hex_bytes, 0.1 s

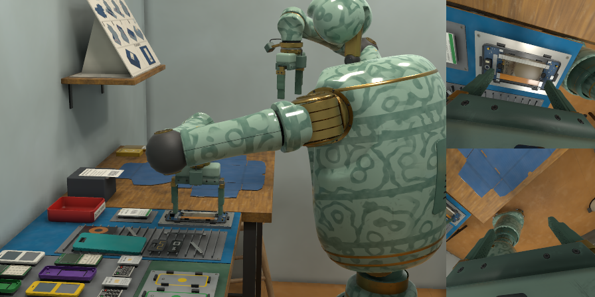R 204 255 1849, 0 100 0, 52 0 85, 110. L -62 514 1509, 0 100 0, 100 0 -9, 106. Base. Camera 548, 0 23 97, 100 -1 0

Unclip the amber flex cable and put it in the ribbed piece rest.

80080080080080080000080180481D8008008000A6800800800
